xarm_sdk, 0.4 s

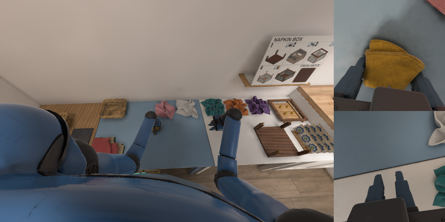R 535 -179 941, 11 22 -97, 93 32 18, 22. L 495 229 797, 15 1 -99, 32 -95 4, 77. Base. Camera 99 19 1690, 54 15 -83, 27 -96 0
right.set_servo_cartesian([535.4, -179.4, 941.4, 169.6, -10.0, 110.6])
right.set_gripper_position(202)
left.set_servo_cartesian([495.3, 228.7, 796.7, 177.7, -8.0, 19.0])
left.set_gripper_position(700)
base.move(0.0, 0.0, 0.0)

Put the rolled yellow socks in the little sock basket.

right.set_servo_cartesian([535.4, -179.3, 941.4, 169.6, -10.0, 110.6])
left.set_servo_cartesian([493.6, 234.0, 797.1, 177.6, -8.1, 19.0])
left.set_gripper_position(488)
